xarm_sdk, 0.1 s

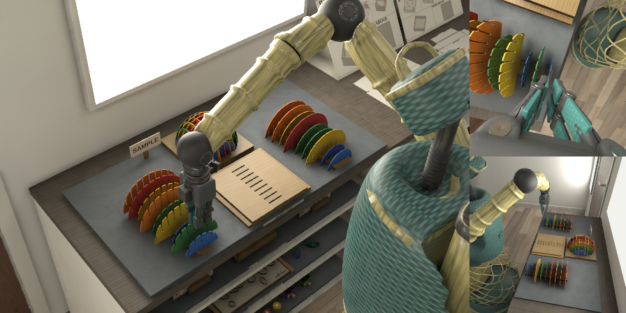R 442 355 906, 0 -1 -100, -100 -5 1, 10. Base. Camera -450 907 2063, 59 -44 -67, -60 -80 0
arm.set_servo_cartesian([442.0, 355.0, 905.8, 179.7, -0.3, -87.3])
arm.set_gripper_position(76)
base.move(0.0, 0.0, 0.0)

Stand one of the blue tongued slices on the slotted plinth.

arm.set_servo_cartesian([441.5, 354.1, 895.7, 179.7, -0.3, -87.2])
